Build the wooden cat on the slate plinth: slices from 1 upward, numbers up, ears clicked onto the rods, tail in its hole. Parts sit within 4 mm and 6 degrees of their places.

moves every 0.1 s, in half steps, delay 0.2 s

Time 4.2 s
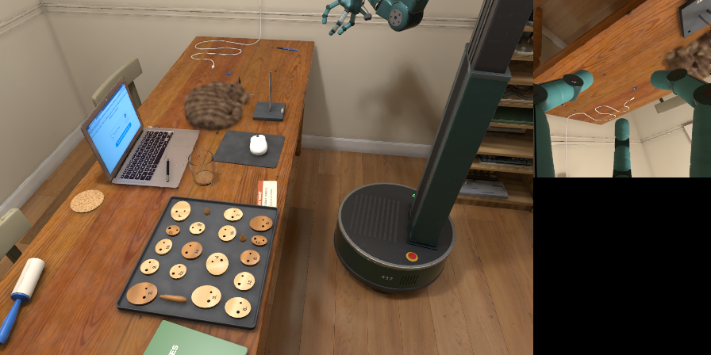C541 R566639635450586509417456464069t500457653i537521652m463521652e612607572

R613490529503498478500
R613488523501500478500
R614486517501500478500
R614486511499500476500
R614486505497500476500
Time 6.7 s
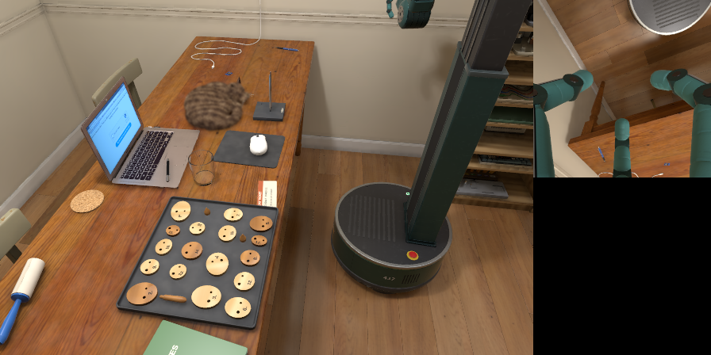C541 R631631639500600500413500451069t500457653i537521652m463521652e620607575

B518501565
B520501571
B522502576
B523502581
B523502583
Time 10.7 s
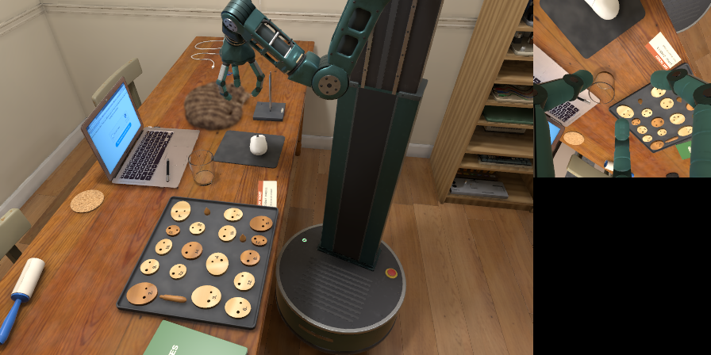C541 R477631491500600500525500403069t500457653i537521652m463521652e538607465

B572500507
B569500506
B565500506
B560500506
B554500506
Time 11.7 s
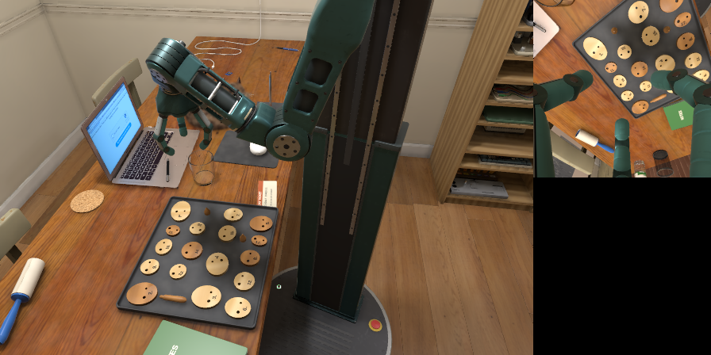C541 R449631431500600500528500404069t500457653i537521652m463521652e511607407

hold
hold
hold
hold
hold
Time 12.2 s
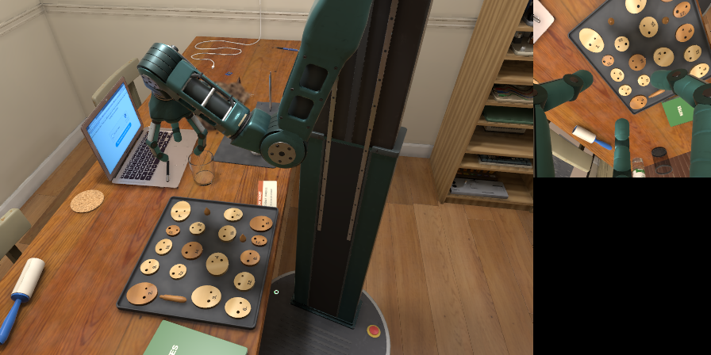C541 R447631428500600500529500404069t500457653i537521652m463521652e508607401

hold
hold
hold
hold
hold
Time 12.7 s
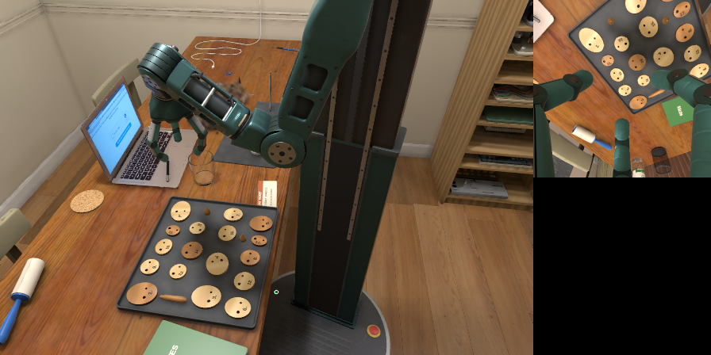C541 R447631427500600500529500404069t500457653i537521652m463521652e508607401

R500510500e500510500
R500524498e500524500
R500538498e500538500
R500546500e502544500
R500554502e504546500
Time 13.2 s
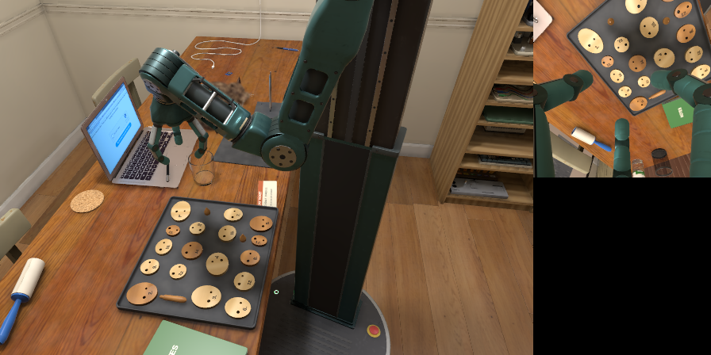C541 R447634427500600500529500404069t500457653i537521652m463521652e508609401

R500554502e504546500
R500548500e502546500
R502544498e500546500
R500544498e500546500
R500544500e500544500
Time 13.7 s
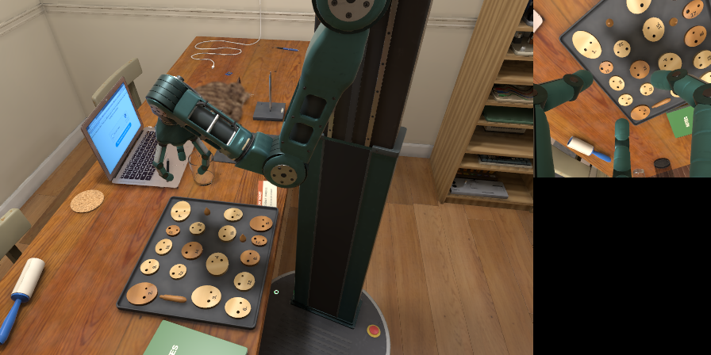C541 R447647428500600500529500404069t500457653i537521652m463521652e509621401

R500544500e500544500
R500542500e500544500
R500544500e500544500
R500542500e500544500
R500536500e496544500
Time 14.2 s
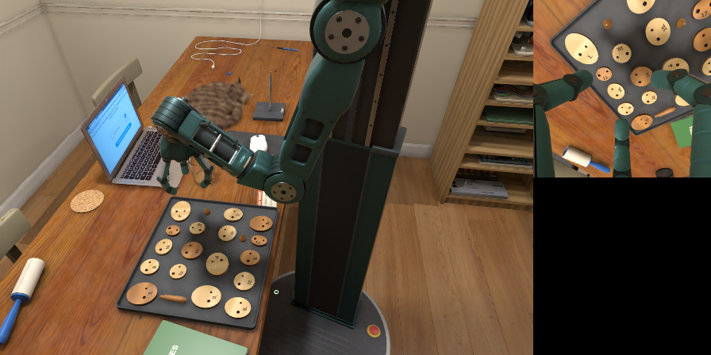C541 R447658427500600500529500404069t500457653i537521652m463521652e509632401

R500522500e494534500
R500508500
hold
hold
hold
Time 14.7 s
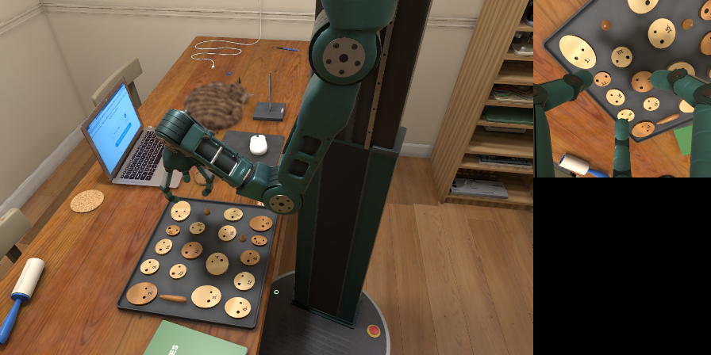C541 R447664427500600500529500404069t500457653i537521652m463521652e508641401

hold
R484494514500512500500t500505500i496498500m504498500
R467490529500526502500
R453504541500542502500t500501500i499500500m501500500
R449530543500552500500t500508498i491495498m509495498
R453550541500558500500t500502500i499499500m502499500
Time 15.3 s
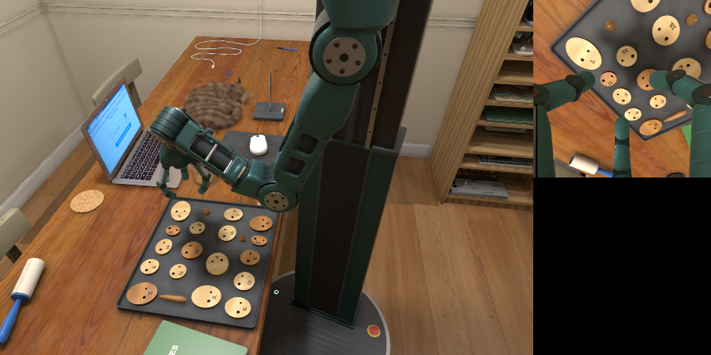C541 R444663430500600500521500402063t500460653i535520652m465520652e504640402

R459562533500560502500t500507498i493496498m508496498
R469572527502560502500t500498501i502501501m498501501
R474578521502560502500i502501501
R486578512500560502500m496502501
R498570504500558500500
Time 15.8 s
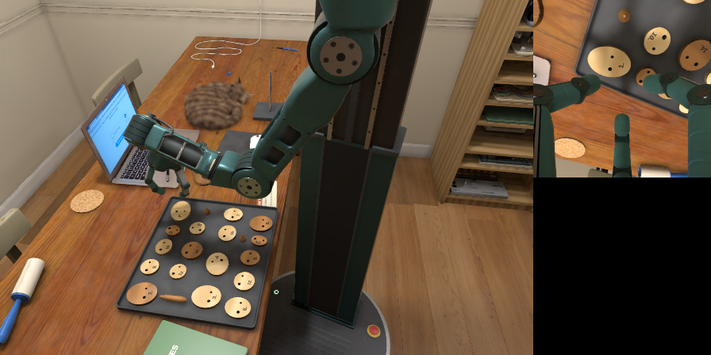C541 R433676440499600500471499404051t500466651i529517651m471517651e491634407

R506554502500546498500
R504538500500532498500
R504520500500518500500
hold
hold
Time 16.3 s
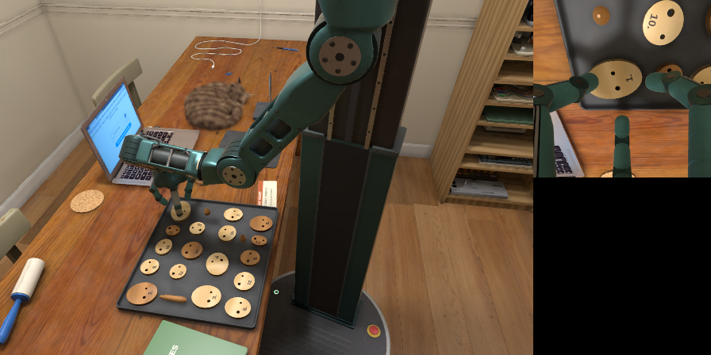C541 R432692441500600500434500425058t500463653i532519652m467519652e484629410

hold
R500502500
R500506504
R502510506
R502512506
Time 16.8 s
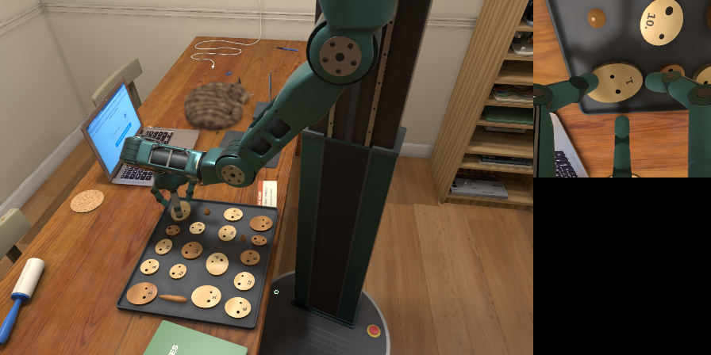C541 R433693441500600500431500427058t500463653i532519652m467519652e484629410

R502512502
R500510502
R500510500
R500510500
R500512500
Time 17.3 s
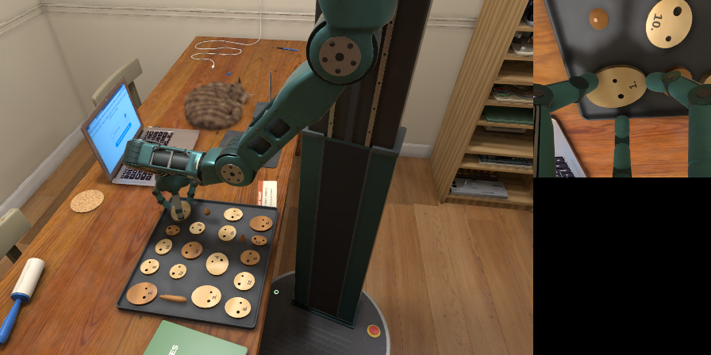C541 R433696442500600500431500427058t500463653i532519652m467519652e483629411

R500510500
R500510500
R500510500
R500510500
R500512500
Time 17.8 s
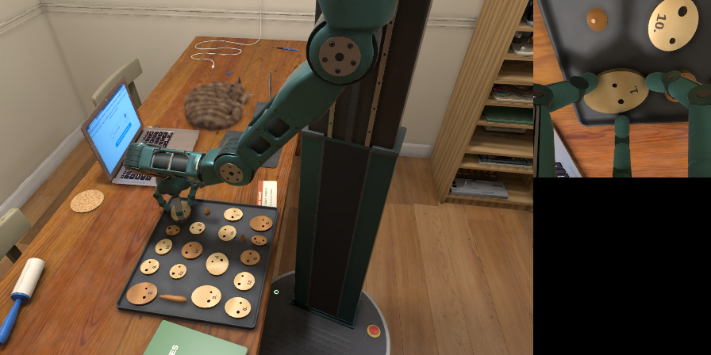C541 R433699442500600500431500427058t500463653i532519652m467519652e483628411

R500512500
R500512500t500499500
R500498500
hold
hold
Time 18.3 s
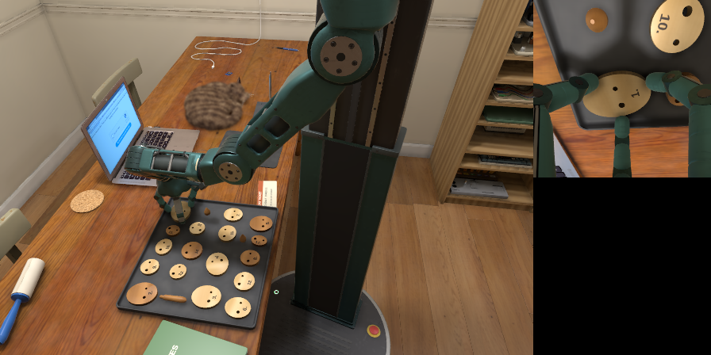C541 R433700442500600501431501427058t500463652i533519652m467519652e482628411

R500502500
hold
hold
Rt500504500i496497500m504498500
hold
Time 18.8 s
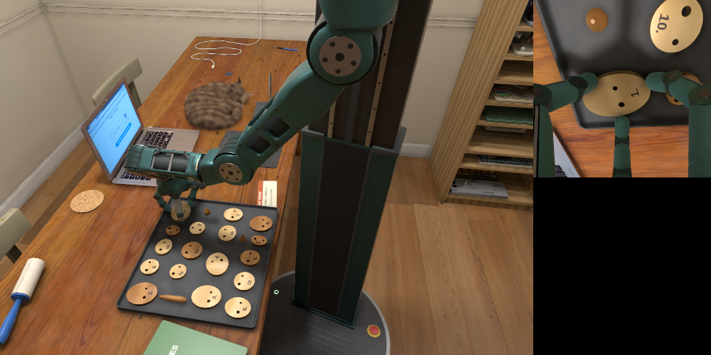C541 R433700442500600500431500427059t500462652i533519653m467519652e483628411

R500502498t500505500i496497500
Rt500505500i501500500m499501500
Rt500505500
Rt500505500
Rt500506500
Rt500506500
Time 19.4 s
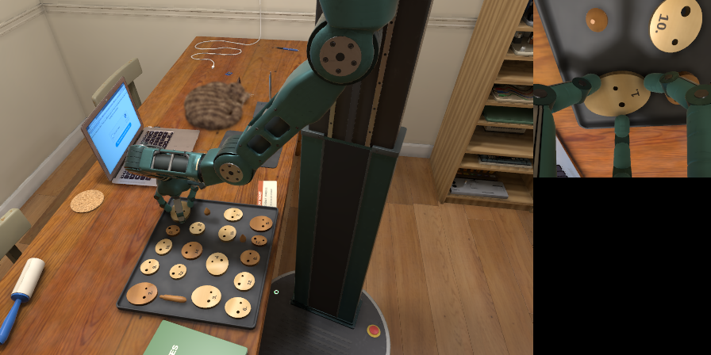C541 R433700442500600500431500427055t500466653i531518653m468519652e483628411

Rt500506500
Rt500507499
Rt500507499
Rt500503499i496498499m503498500
Rt500506497i492495497m508495498
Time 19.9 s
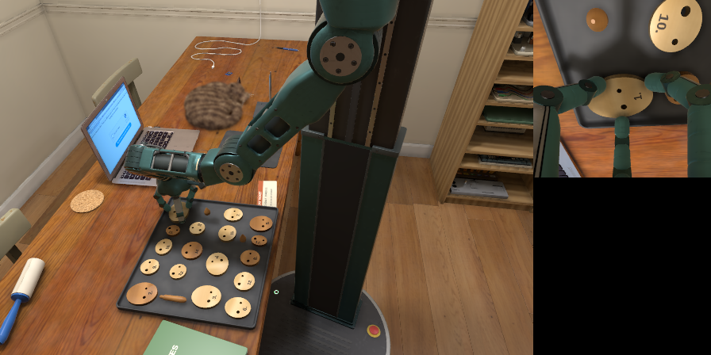C541 R433699442500600501431500427052t500472653i531518653m466519652e483628411

Rt500509496i488493496m512493497
Rm513493497
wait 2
R500500500
R500492500
R500474500
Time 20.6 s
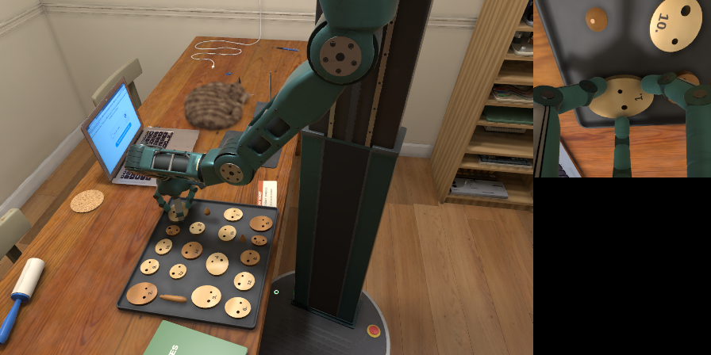C541 R433699442499600500431500427049t500473652i528516652m466520652e483628411

R500452500500498498500
R502432500500480500500
R504418500500460500500
R506416502500448500500
R508420504500444500500
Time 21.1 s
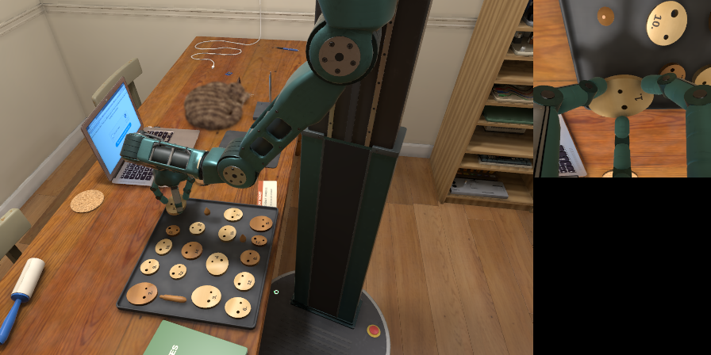C541 R433689442500600500438500421049t500473652i528516652m466520653e485630410

R510426506500444500500
R514430508500444498500
R516432508500442498500
R518434510500442500500
R522436511500444500500
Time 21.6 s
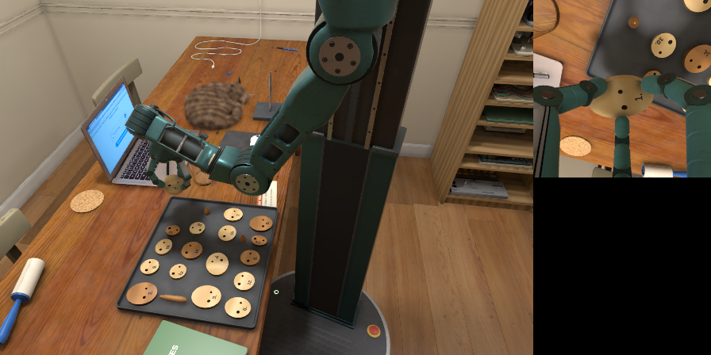C541 R435669444500600500482500402049t500473652i528516652m466520653e491634409

R528438515500444500500
R536442519500444500500
R545450523500444500500
R557464529500444500500
R563480531500446500500
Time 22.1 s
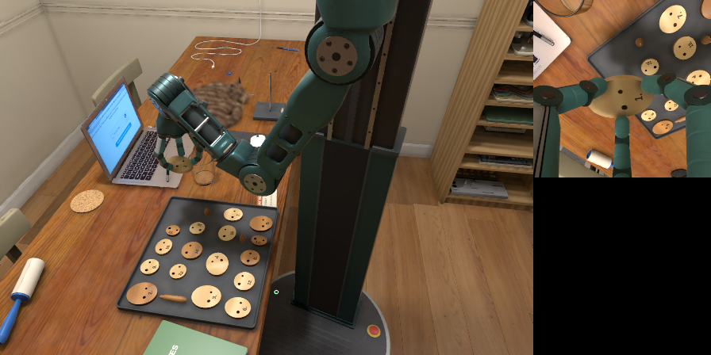C541 R443653447500600500532500405049t500473652i528516652m466520653e496636410

R557502527500460500500
R540516519500476498500
R520516510500490498500
hold
hold
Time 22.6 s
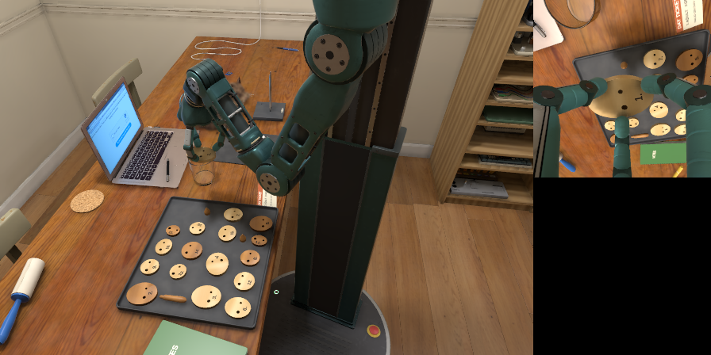C541 R455651453500600500562500422049t500473652i528516652m466520653e506639413

hold
hold
B496500500
B489500500
B480500501
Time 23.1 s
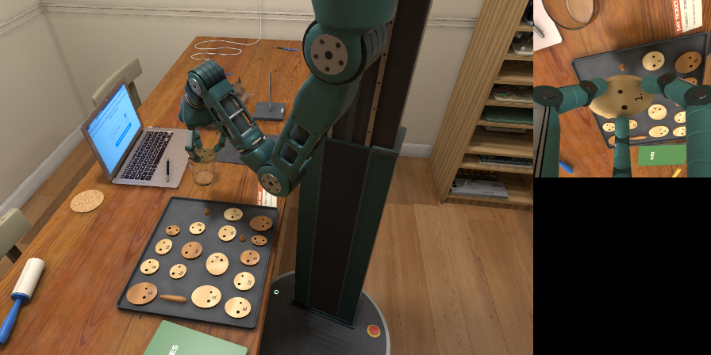C541 R456652454500600500563500422049t500473652i528516652m466520653e507639413

B471500501
B463500501
B455500501
B449500502
B442500502
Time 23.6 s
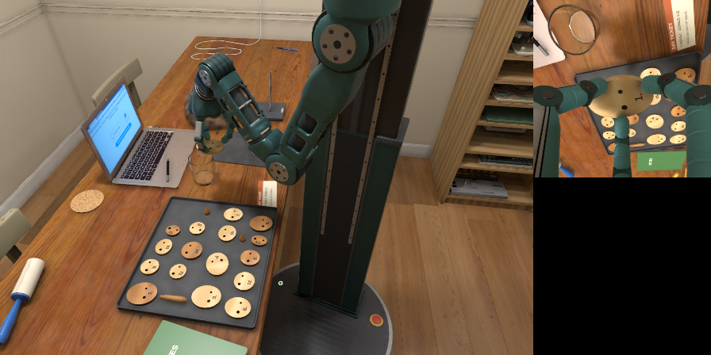C541 R461652465500600500563500422049t500473652i528516652m466520653e511639423

B437500502
B432500502
B429500503
B427500503
B425500503
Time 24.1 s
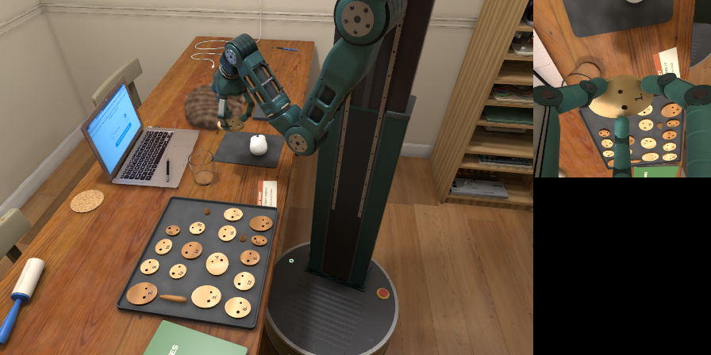C541 R474652493500600500563500422049t500473652i528516652m466520653e524639450

B424500503
B424500503
B426500503
B428500502
B431500502
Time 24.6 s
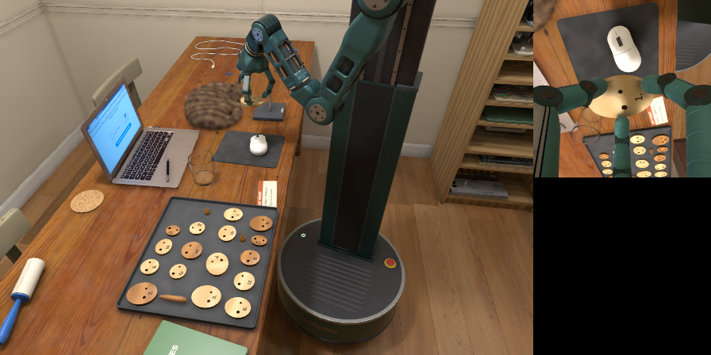C541 R489652528500600500564500423049t500473652i528516652m466520653e539639485

B435500502
B441500502
B447500502
B454500502
B461500502
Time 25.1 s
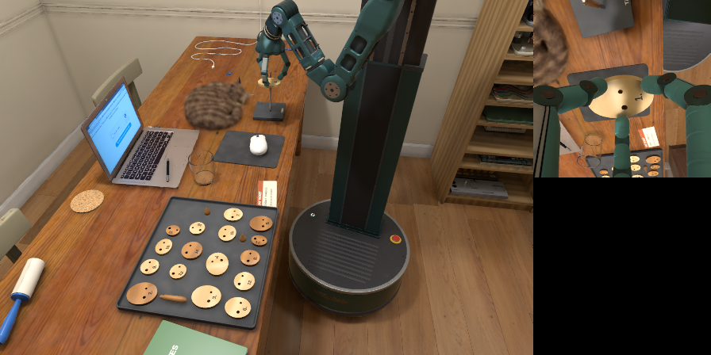C541 R502652558500600500564500423049t500473652i528516652m466520653e553639516

B469500501
B477500500
B486500500
hold
hold
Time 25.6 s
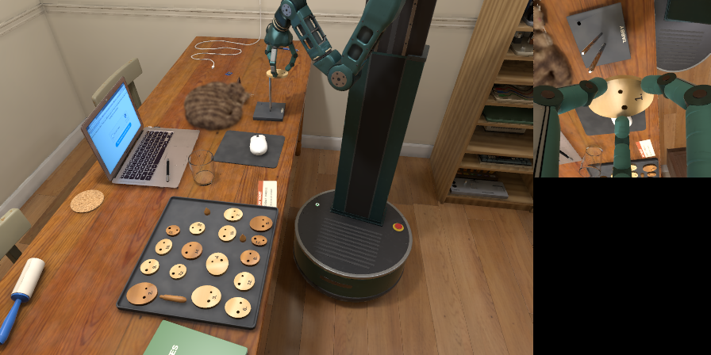C541 R508652573500600500565500424049t500473652i528516652m466520653e560639533

hold
hold
hold
R500500504500502500500
R494500506500508502500
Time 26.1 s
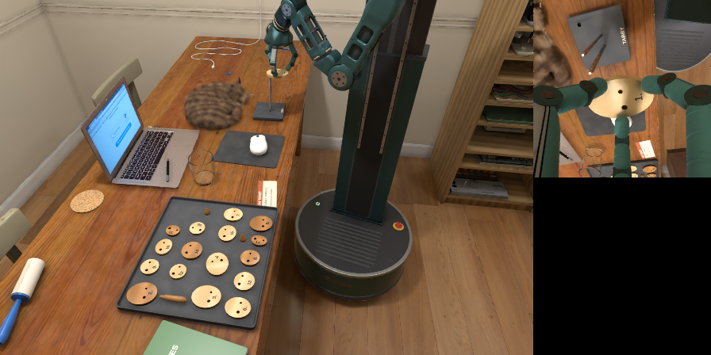C541 R508652573500600500565500424049t500473652i528516652m466520653e561639534

R486500514500514502500
R469504541500512502500
R455510565500504500500
R463512557500492500500
R483512530500486500500
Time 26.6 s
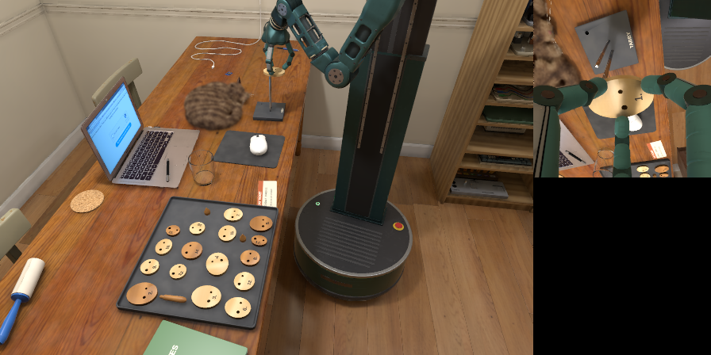C541 R504653579499600500559500419049t500473652i528516652m466520653e558638536

R496508508
R500502498502496500500
hold
hold
hold
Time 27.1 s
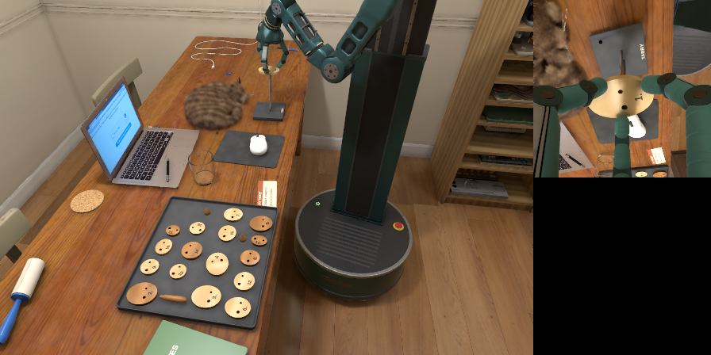C541 R501655584500600500564500423049t500473652i528516652m466520653e555636540

hold
R502504500
R502508500
R502510500
R500510502
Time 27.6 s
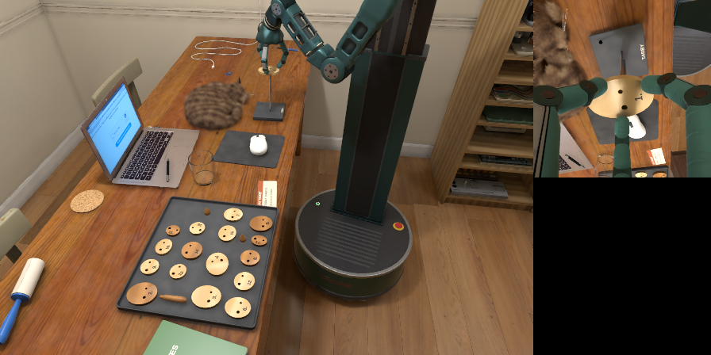C541 R501655585500600500564500423049t500473652i528516652m466520653e555636540

R500510502
R500510500
R500510498
R500510498500498500500
R500508500
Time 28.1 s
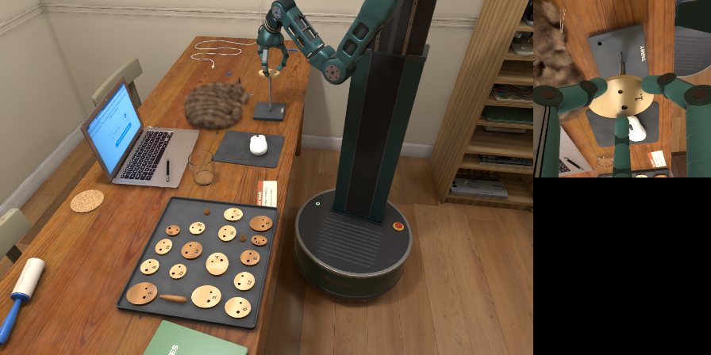C541 R501658585500600500564500423049t500473652i528516652m466520653e557637539

hold
hold
hold
R498516500
R498538500
R500560500
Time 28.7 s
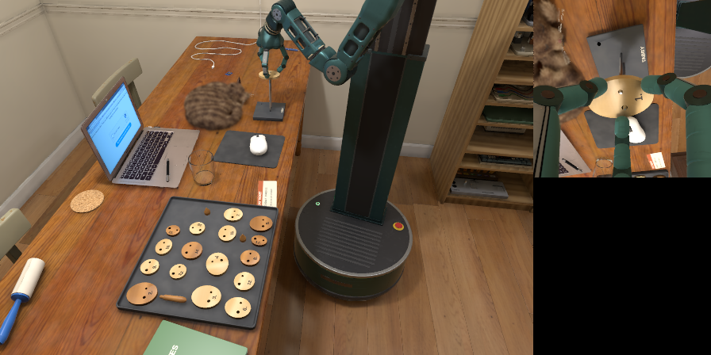C541 R501659585500600500565500424049t500473652i528516652m466520653e557637539

R500572500
R500578500
R500578498
R500564498
R500548500
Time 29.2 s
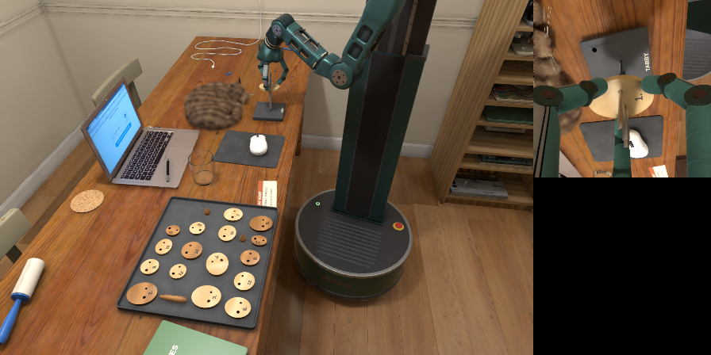C541 R501674585500600500565500424049t500473652i528516652m466520653e562639535

R500524500t500503498i496497498m509495497
R500508500t500492500i503502500m502499499
Rt500485501i509505501m498501500
Rt500484501i510506501m496502500
R500500500t500490500
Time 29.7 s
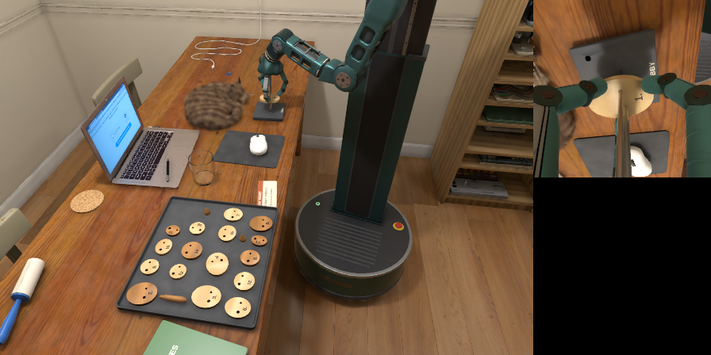C541 R501684585500600500565500424049t500472652i528516651m466519653e565640534

Ri503502500
hold
hold
hold
R500476500
R500450500
